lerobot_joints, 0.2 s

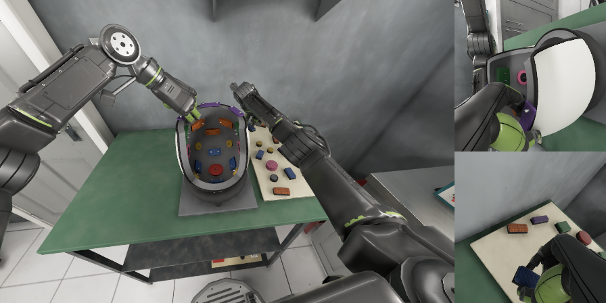R joints 78 16 -55 41 25 -92 93, 703 -290 86, 16 12 -98, 27 -96 -7, 13, tips 15 27 124, 15 65 126, 7 45 63, -10 43 56, -22 42 51. L joints 96 19 -67 73 105 -82 -90, 556 -2 259, 57 -20 -80, 63 72 28, 15, tips 14 -33 124, 22 -63 125, 5 -63 125, -10 -43 56, -22 -42 51. Torso joints 436. Base. Camera 106 -20 506, 71 -18 -68, -24 -97 0
{"right_j1.pos": 78.3, "right_j2.pos": 16.0, "right_j3.pos": -54.6, "right_j4.pos": 41.0, "right_j5.pos": 24.6, "right_j6.pos": -92.1, "right_j7.pos": 92.7, "right_grip.pos": 14, "right_thumb_x.pos": 15.0, "right_thumb_y.pos": 26.7, "right_thumb_z.pos": 124.3, "right_index_x.pos": 14.9, "right_index_y.pos": 65.2, "right_index_z.pos": 125.5, "right_middle_x.pos": 6.6, "right_middle_y.pos": 44.6, "right_middle_z.pos": 62.5, "right_ring_x.pos": -9.8, "right_ring_y.pos": 42.6, "right_ring_z.pos": 56.0, "right_little_x.pos": -21.9, "right_little_y.pos": 42.0, "right_little_z.pos": 51.0, "left_j1.pos": 96.1, "left_j2.pos": 19.2, "left_j3.pos": -67.4, "left_j4.pos": 73.1, "left_j5.pos": 104.6, "left_j6.pos": -82.1, "left_j7.pos": -89.9, "left_grip.pos": 15, "left_thumb_x.pos": 14.1, "left_thumb_y.pos": -33.3, "left_thumb_z.pos": 123.9, "left_index_x.pos": 22.0, "left_index_y.pos": -63.0, "left_index_z.pos": 125.2, "left_middle_x.pos": 4.7, "left_middle_y.pos": -63.2, "left_middle_z.pos": 125.1, "left_ring_x.pos": -10.0, "left_ring_y.pos": -43.1, "left_ring_z.pos": 55.8, "left_little_x.pos": -22.0, "left_little_y.pos": -41.6, "left_little_z.pos": 50.8, "t1.pos": 436.3, "forward.pos": 0.0, "left.pos": 0.0, "turn_left.pos": 0.0}

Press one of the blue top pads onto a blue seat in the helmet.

{"right_j1.pos": 78.1, "right_j2.pos": 21.2, "right_j3.pos": -55.7, "right_j4.pos": 55.4, "right_j5.pos": 27.5, "right_j6.pos": -95.5, "right_j7.pos": 91.6, "right_grip.pos": 0, "right_thumb_x.pos": 15.6, "right_thumb_y.pos": 35.2, "right_thumb_z.pos": 122.4, "right_index_x.pos": 16.1, "right_index_y.pos": 56.3, "right_index_z.pos": 123.4, "right_middle_x.pos": 6.5, "right_middle_y.pos": 44.8, "right_middle_z.pos": 63.3, "right_ring_x.pos": -9.8, "right_ring_y.pos": 42.7, "right_ring_z.pos": 55.7, "right_little_x.pos": -21.6, "right_little_y.pos": 42.0, "right_little_z.pos": 51.1, "left_j1.pos": 95.9, "left_j2.pos": 19.2, "left_j3.pos": -67.5, "left_j4.pos": 73.8, "left_j5.pos": 104.4, "left_j6.pos": -81.7, "left_j7.pos": -89.2, "left_grip.pos": 1, "left_thumb_x.pos": 23.1, "left_thumb_y.pos": -82.0, "left_thumb_z.pos": 91.3, "left_index_x.pos": 19.5, "left_index_y.pos": -34.8, "left_index_z.pos": 111.8, "left_middle_x.pos": 5.1, "left_middle_y.pos": -36.1, "left_middle_z.pos": 110.2, "left_ring_x.pos": -10.3, "left_ring_y.pos": -42.5, "left_ring_z.pos": 56.0, "left_little_x.pos": -21.6, "left_little_y.pos": -41.6, "left_little_z.pos": 50.7, "t1.pos": 435.6, "forward.pos": 0.0, "left.pos": 0.0, "turn_left.pos": 0.0}
